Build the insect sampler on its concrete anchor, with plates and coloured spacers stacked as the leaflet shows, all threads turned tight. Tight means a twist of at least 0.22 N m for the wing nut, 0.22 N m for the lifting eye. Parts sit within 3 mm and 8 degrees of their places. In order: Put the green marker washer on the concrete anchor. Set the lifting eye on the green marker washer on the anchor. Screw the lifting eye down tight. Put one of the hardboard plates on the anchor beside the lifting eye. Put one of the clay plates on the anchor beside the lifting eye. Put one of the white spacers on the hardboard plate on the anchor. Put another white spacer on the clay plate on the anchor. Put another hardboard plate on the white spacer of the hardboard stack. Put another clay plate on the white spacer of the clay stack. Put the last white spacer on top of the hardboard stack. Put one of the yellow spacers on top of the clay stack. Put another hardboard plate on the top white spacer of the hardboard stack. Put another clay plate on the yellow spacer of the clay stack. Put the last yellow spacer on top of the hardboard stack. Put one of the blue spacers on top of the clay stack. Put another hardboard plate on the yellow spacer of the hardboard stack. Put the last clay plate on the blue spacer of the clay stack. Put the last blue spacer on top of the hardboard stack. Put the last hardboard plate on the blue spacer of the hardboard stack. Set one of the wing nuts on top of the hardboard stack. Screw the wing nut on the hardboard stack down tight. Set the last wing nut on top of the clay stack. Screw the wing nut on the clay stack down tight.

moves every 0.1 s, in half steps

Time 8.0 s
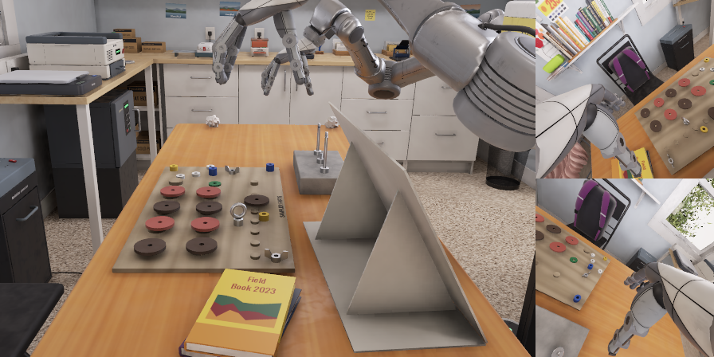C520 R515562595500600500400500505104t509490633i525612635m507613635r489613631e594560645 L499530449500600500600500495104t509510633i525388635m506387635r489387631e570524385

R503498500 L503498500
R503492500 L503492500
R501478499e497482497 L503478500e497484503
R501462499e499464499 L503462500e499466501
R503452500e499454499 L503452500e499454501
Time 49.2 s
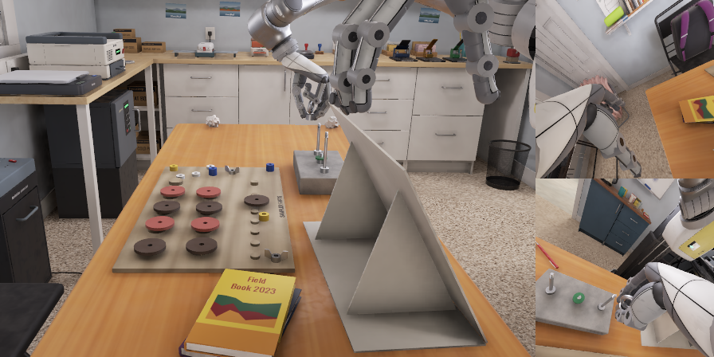C520 R528566548499600499598500482011t516535634i525561635m507564635r489546560e571486589 L531518348500600500596500529104t509510633i525388635m506387635r489387631e619512312

R558508583501462499500t500511497
R555524577501464499500t500511497
R543548558501472499500t500511497
R523570531501484499500t500511497
R508572509t500511497
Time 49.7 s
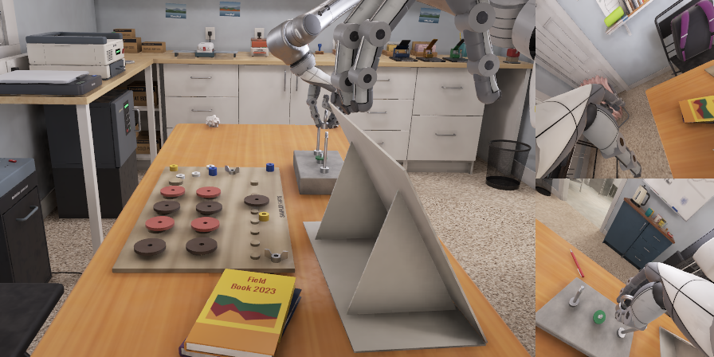C520 R538576562500600499600500505011t516535634i525561635m507564635r489546560e579486594 L531518348500600500596500529104t509510633i525388635m506387635r489387631e619512312

R503556500t500511497
R503530500t500511497
Rt500511497
R504498499t499511497m499493497
Rt499511497
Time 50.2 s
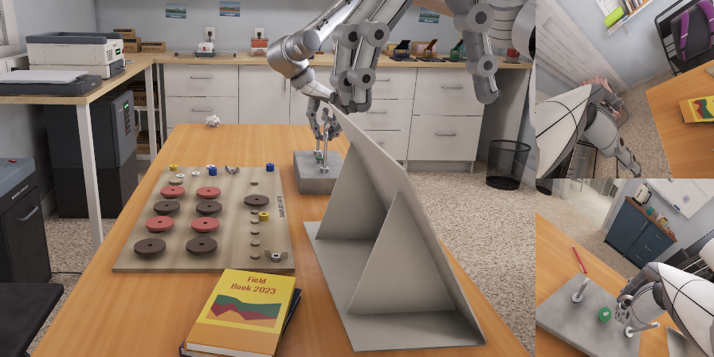C520 R538584563500600500600500505011t516535634i525561635m507564635r489546560e577489594 L531518348500600500596500529104t509510633i525388635m506387635r489387631e619512312

R501498499t499511497
Rt499511497
Rt499511497
Rt499511497
Rt499511497
Rt499511497
Rt499511497i500496499
R500504503t499511497
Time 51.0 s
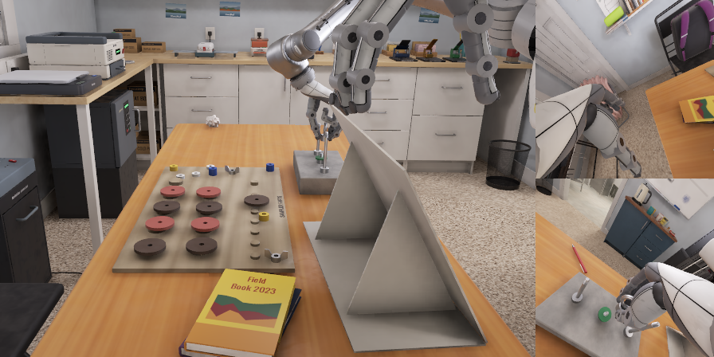C520 R538584563500600500600500505011t516535634i526562635m507563635r489546560e577489594 L531518348500600500596500529104t509510633i525388635m506387635r489387631e619512312

R498516510t499511497
R498524513t499510497
R498524510t499510497
R500524506t499510497
R501522501t499510497
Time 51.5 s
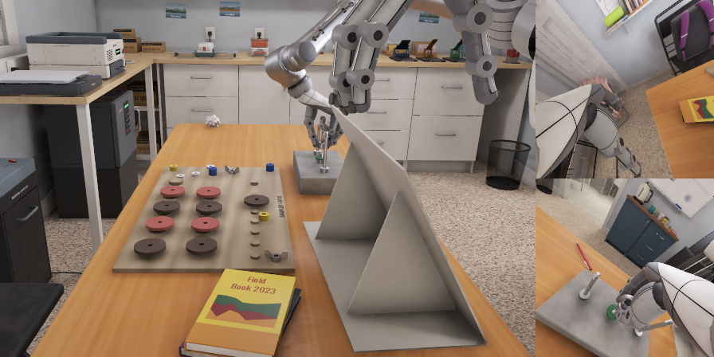C520 R537590565501600500600499505011t516535634i526561636m507563635r489546560e575492593 L531518348500600500596500529104t509510633i525388635m506387635r489387631e619512312

R503518500t499510497
R504512499t499510497
R503508500t499510497
R503506500t499510497
Rt499510497
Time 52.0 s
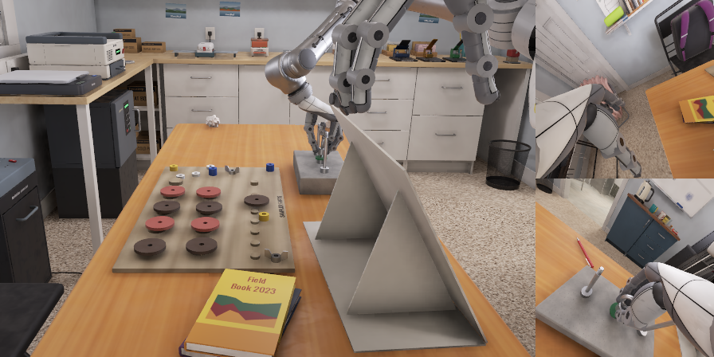C520 R537594565500600500600500505011t516535634i526561636m507563635r489546560e574494593 L531518348500600500596500529104t509510633i525388635m506387635r489387631e619512312

R501500499t499510497
Rt499511497
Rt499510497
Rt499510497
R503498500t499510497
R503500500t498510497
R501502499t498510497
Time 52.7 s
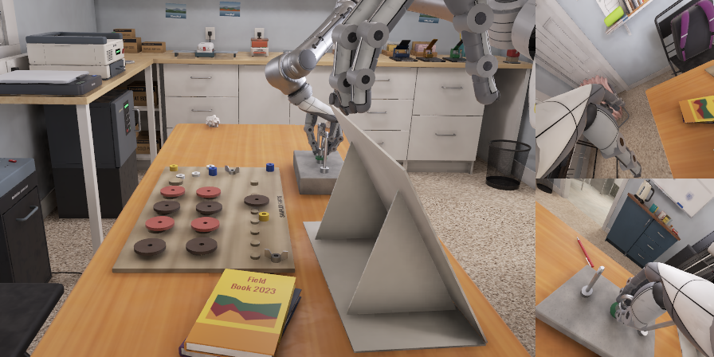C520 R537594565500600500600500505011t516535634i526561636m507563635r489546560e574494593 L531518348500600500596500529104t509510633i525388635m506387635r489387631e619512312

R501504499t498510497
Rt498511497
R503500500t499511497
Rt499511497
Rt499511497
Rt499511497
R503500500500508500500t498511497e493498495
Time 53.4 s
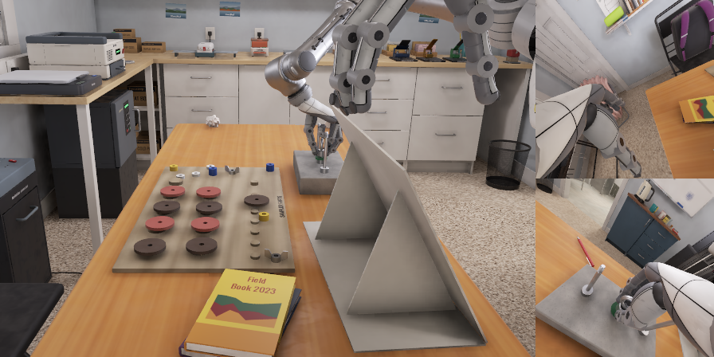C520 R537595565500600500600500505011t516534634i526561635m507563635r489546560e574495593 L531518348500600500596500529104t509510633i525388635m506387635r489387631e619512312

R503500500500524500500t498511497e497494497
R501498499500536500500t499512497
R503498500500540500500t498512497
R503498500500540500500t498512497
R503498500500540500500t498511497
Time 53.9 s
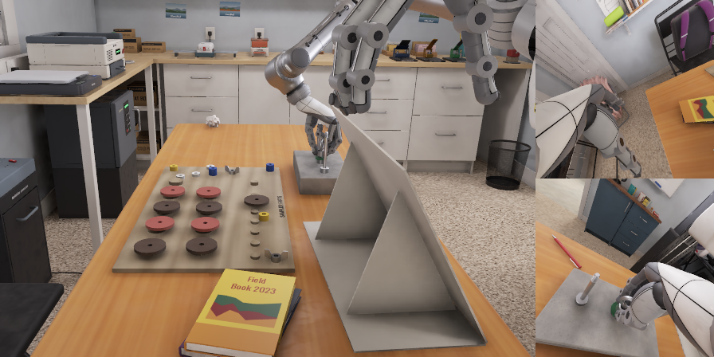C520 R537595565501600500597499477011t516534634i526560635m507563635r489546560e575493593 L531518348500600500596500529104t509510633i525388635m506387635r489387631e619513312

R503498500499532501500t499506499i499499500m500497499
R503498500499516501500t500500499i500501500m500499500
Rt500499500m500501500
hold
Rt500499500i500501500m500501500
Ri500502500m500501500
